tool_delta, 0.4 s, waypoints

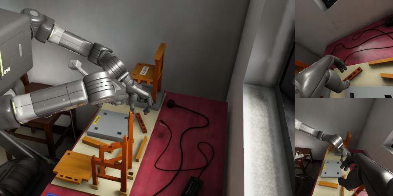R -109 574 801, -30 89 34, 57 -11 81, 27, tips 15 26 124, 24 67 125, 6 68 126, -10 40 66, -21 39 60. L 9 757 1002, 0 100 -4, -99 -1 -15, 31, tips 14 -24 124, 23 -70 125, 7 -69 125, -10 -40 66, -21 -39 60. Base. Camera 841, 3 57 82, 100 -5 0

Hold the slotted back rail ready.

R500500500500500500501t500500500i499500500m500500500l500500500 L512491530502496486501t500500500r500500500l500500500 B500500500
